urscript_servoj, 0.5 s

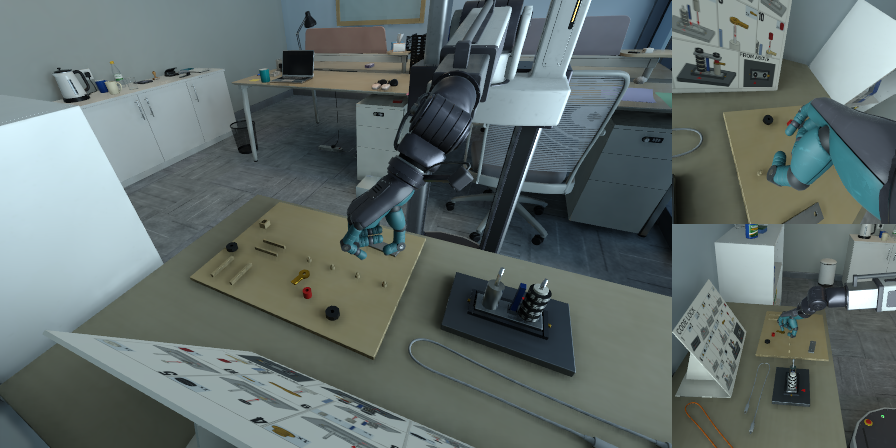R joints -1 81 79 -29 -54 62, 709 -49 91, 10 8 -99, 67 -74 1, 12, tips 17 26 105, 17 70 105, 7 36 87, -9 31 78, -18 32 70. Torso joints 690. Base. Camera 1068 87 443, -70 -40 -59, -46 89 -6
servoj([-0.0113, 1.4224, 0.079, -0.4976, -0.9365, 1.0852])
rq_move(223)
set_thumb([0.017, 0.026, 0.105])
set_index([0.017, 0.070, 0.105])
set_middle([0.007, 0.036, 0.087])
set_ring([-0.009, 0.031, 0.078])
set_little([-0.018, 0.032, 0.070])
set_torso([0.690])
set_base([0.000, 0.000, 0.0000])

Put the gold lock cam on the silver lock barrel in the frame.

servoj([0.2947, 1.3657, 0.124, 0.1143, -0.7134, 0.0122])
rq_move(191)
set_thumb([0.016, 0.018, 0.106])
set_index([0.016, 0.077, 0.105])
set_little([-0.018, 0.032, 0.071])
set_base([0.000, 0.000, 0.0003])
